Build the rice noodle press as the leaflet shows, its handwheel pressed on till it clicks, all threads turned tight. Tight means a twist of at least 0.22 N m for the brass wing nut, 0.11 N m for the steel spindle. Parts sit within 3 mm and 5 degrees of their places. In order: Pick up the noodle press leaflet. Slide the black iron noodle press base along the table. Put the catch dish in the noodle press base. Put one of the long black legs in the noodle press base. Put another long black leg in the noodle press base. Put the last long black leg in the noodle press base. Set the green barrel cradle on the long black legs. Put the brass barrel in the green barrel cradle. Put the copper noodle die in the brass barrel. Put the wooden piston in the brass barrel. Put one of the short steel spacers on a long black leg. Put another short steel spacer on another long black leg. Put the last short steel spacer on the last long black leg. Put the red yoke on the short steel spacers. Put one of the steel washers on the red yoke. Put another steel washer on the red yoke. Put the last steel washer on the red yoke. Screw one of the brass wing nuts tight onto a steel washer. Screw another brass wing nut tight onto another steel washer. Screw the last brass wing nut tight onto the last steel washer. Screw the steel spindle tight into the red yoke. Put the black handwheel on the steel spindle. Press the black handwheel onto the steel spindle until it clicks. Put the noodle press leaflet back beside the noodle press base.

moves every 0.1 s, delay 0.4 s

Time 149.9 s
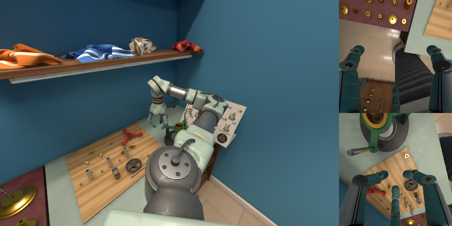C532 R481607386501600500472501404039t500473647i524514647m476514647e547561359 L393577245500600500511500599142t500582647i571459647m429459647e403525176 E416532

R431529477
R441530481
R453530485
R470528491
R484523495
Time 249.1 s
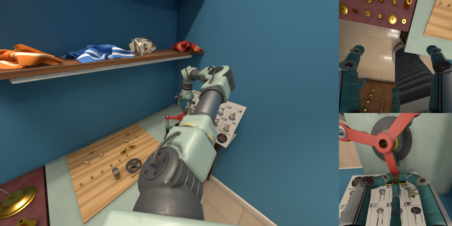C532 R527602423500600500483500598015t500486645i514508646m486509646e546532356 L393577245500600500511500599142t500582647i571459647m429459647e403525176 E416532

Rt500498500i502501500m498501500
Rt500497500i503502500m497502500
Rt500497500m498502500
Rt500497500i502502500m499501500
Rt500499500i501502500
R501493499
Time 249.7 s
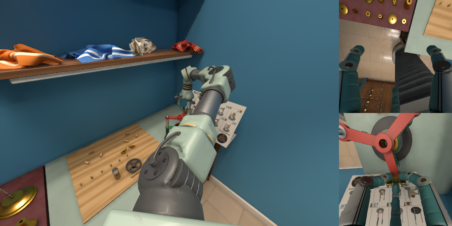C532 R527602423500600500483500598020t500484646i516508646m484510646e546532356 L393577245500600500511500599142t500582647i571459647m429459647e403525176 E416532

R501482499
R501474499500498500500
R501475498500491500500
R501483498500477500500
R502491498500457501500t500498500
R502496499500441501500m499500500
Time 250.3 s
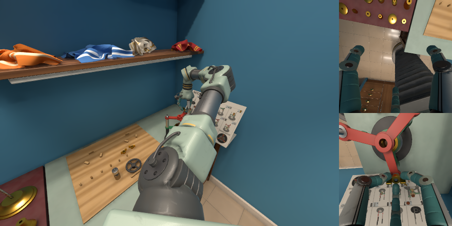C532 R527601423500600500483500598025t500481646i519510646m483511646e546531356 L393577245500600500511500599142t500582647i571459647m429459647e403525175 E416532

R502498500500431500500t500497500i501500500e498502501
R501498499500427500500t500498501m498500501
R500498498500426500500
R500498498500426500500m499500500
R501499497500427500500
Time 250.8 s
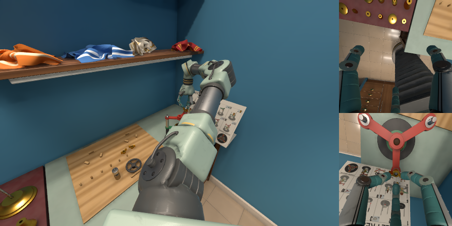C532 R527594423500600500453500588026t500480646i519511646m483511646e545528355 L393577245500600500511500599142t500582647i571459647m429459647e403525175 E416532

R502499497500427500500e501503501
R503499497500427500500
R503498498500426501500
R503498498500426500500
R504498499500426500500
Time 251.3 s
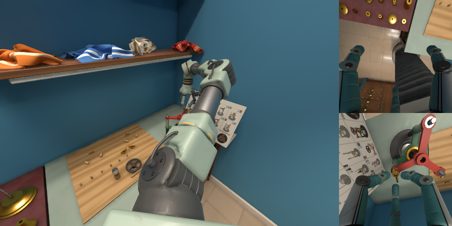C532 R527594423500600500400500493029t500478647i519511646m481511647e544527355 L393577245500600500511500599142t500582647i571459647m429459647e403525175 E416532

R504499499500426500500e498503502
R504499501500426500500e498505503
R504499502500427500500e497506503
R503498503500427500500
R503498503500427500500
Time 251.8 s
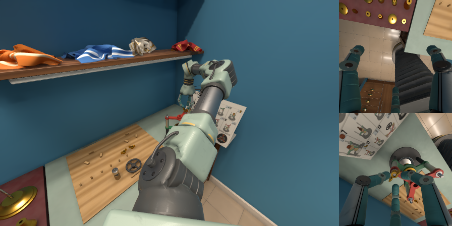C532 R528594423500600500459500409029t500478647i519511646m481511646e545527354 L393577245500600500511500599142t500582647i571459647m429459647e403525175 E416532

R501498504500426500500
R500498504500426501500
R499499504500426501500
R497499503500426500500e494506506
R496499502500432500500
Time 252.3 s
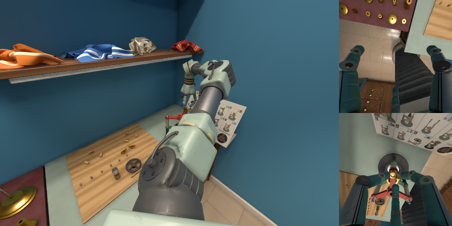C532 R529594424500600500560500420029t500478647i519511646m481511646e544528355 L393576245500600500511500599142t500582647i571459647m429459647e403525175 E416532

R496498501500445500500
R498501500500462500500
R499509499500479500500
R500515498500495500500
R501515498500510501500
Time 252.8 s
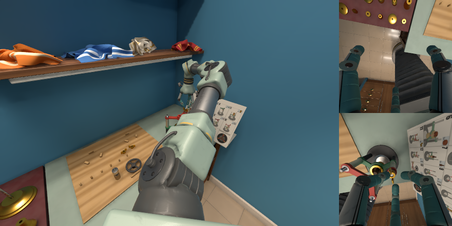C532 R528594426500600500599500513029t500478647i519511646m481511646e542529357 L393577245500600500511500599142t500582647i571459647m429459647e403525175 E416532

R503510498500526501500
R505504497501545500500
R506501496500560500500e503503499
R507498495500569499500e504503498
R506499494500572500500e505503498
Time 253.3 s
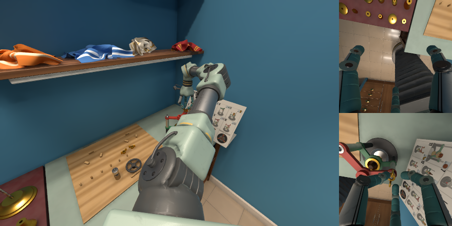C532 R527598426500600500590500543029t500478647i519511646m481511646e542531358 L393577245500600500511500599142t500582647i571459647m429459647e403525175 E416532

R505499493500572500500
R504499493501572500500
R502498492500572500500
R501499492500573500500m499499500
R499499492500573500500e503500498
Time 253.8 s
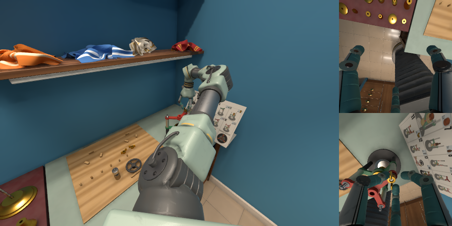C532 R529600425500600500593500464029t500477647i519511646m481512646e544532357 L393577245500600500511500599142t500582647i571459647m429459647e403525175 E416532

R498499493500573500500t500501499e503501498
R497498494500572500500m499498500e502501499
R496498495500572500500
R495498496500572500500t500501500m499498501
R494499497500573500500e497501502
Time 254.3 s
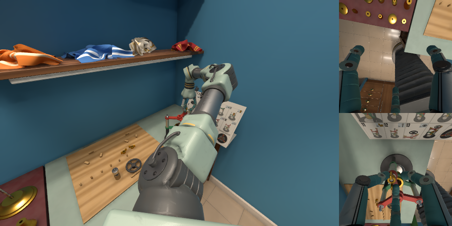C532 R529600423500600500515500401029t500477647i519511646m481512646e547530355 L393577245500600500511500599142t500582647i571459647m429459647e403525175 E416532

R494499498500573500500m499497500e497503503
R494499500500573500500e496504503
R495499502500572500500e494503504
R496499503500572500500e492503506
R497499504500572500500e492504506
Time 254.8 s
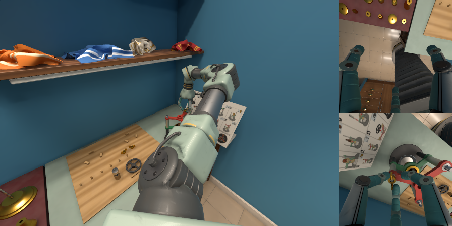C532 R527600421500600500422500438029t500478646i519511646m481512647e548530354 L393577245500600500511500599142t500582647i571459647m429459647e403525175 E416532

R498498504500573500500m498498500e492504506
R499498505500573500500m497498500e492505506
R500499505500569500500
R501499504501559500500
R502498503501544500500
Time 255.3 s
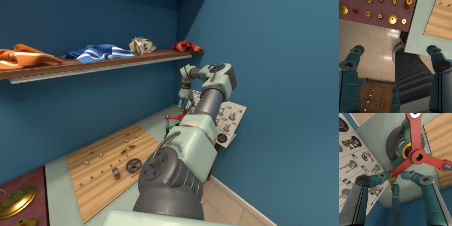C532 R525600422500600500404500527028t500478646i519511646m481511647e546531355 L393577245500600500511500599142t500582647i571459647m429459647e403525175 E416532

R502498501501526500500t500499500
hold
hold
Rt500501500m497499501
hold
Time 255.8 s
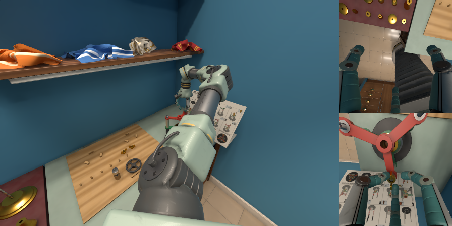C532 R524600424500600500474500597028t500478646i519511646m481510646e544532357 L393577245500600500511500599142t500582647i571459647m429459647e403525175 E416532

R501496498500494500500
R501490497500481500500m497500501
R500485495500464500500m498500500
R501482493500447500500
R501485492500436500500m501501499e502494497
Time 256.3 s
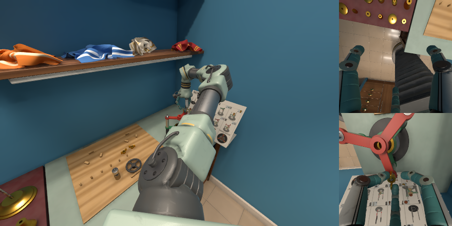C532 R524600425500600500484500599029t500477647i519511646m480510647e544532357 L393577245500600500511500599142t500582647i571459647m429459647e403525175 E416532

R502490493500430500500m502501500
R503495495500428500500
R504498496499428500500
R505499497499428500500
R505499498500428500500e500502501
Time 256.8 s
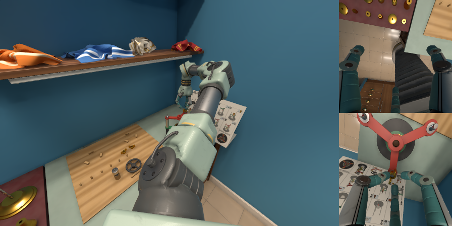C532 R524595423500600500436500577030t500478647i519511646m479511647e544528355 L393577245500600500511500599142t500582647i571459647m429459647e403525175 E416532

R504499499500428500500e500503501
R503498499500428500500e500505502
R503498499500428500500
R502499499500428500500
R502499499500428500500
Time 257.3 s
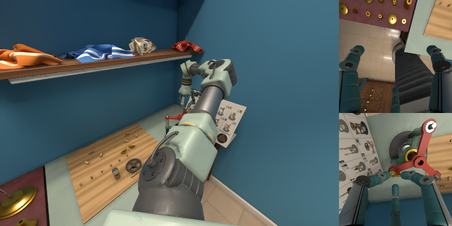C532 R526594422500600500401500483029t500478647i519511646m480511647e545527354 L393577245500600500511500599142t500582647i571459647m429459647e403525175 E416532

R502499499500428500500
R502498498500428500500
R502498498500428500500
R502498497500428500500e501503501
R503498497500428500500
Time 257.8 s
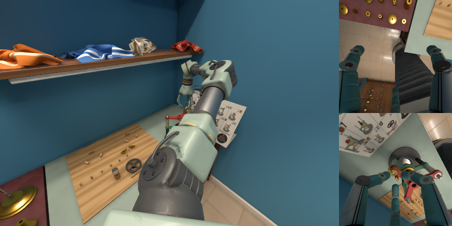C532 R526595422500600500465500406029t500478647i519511646m480511647e545528354 L393577245500600500511500599142t500582647i571459647m429459647e403525175 E416532

R503499497500428501500
R504499498500428501500
R505499498500428500500
R506498499500429500500
R506498500500429500500e498503502
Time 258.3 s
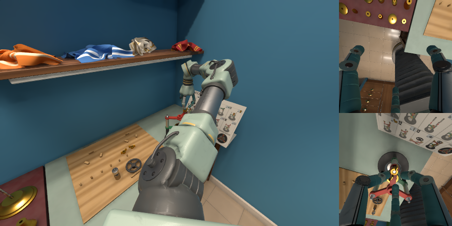C532 R527594422500600500564500423029t500478647i519511646m480511647e546527354 L393577245500600500511500599142t500582647i571459647m429459647e403525175 E416532

R506498502500428500500e498505502
R504499503500433500500e497507504
R503498503500446500500e495504504
R502502502500463500500
R501509500500480500500
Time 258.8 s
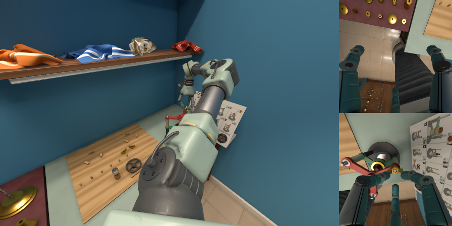C532 R528594422500600500599500516029t500478647i519511646m480511647e546527354 L393577245500600500511500599142t500582647i571459647m429459647e403525175 E416532

R501515499500495500500
R500514497500510500500
R500510496500526500500
R499504494500545500500
R498500494500560500500
